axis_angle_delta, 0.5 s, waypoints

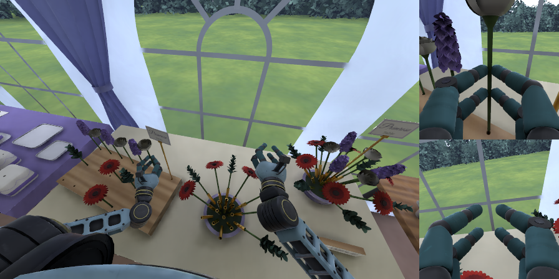R 485 -102 292, 99 3 -13, 1 -99 -13, 16, tips 19 -16 131, 19 16 131, -19 16 131, -19 -16 131. L 414 357 171, 93 36 -1, 36 -93 -3, 2, tips 19 10 131, 19 -8 131, -19 -9 131, -19 10 131. Base. Camera 130 21 681, 67 17 -72, 24 -97 0

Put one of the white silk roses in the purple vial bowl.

right position: -0.1 0.0 0.0; index: 0.0 0.0 0.0; middle: 0.0 0.0 0.0; ring: 0.0 0.0 0.0
left position: -16.3 -10.5 1.6; rotation: -0.05 -0.23 -0.97 19.6; gripper: 0.0; thumb: 0.0 -0.4 -0.1; index: 0.0 0.6 -0.2; middle: 0.0 0.5 -0.2; ring: 0.0 -0.4 -0.2
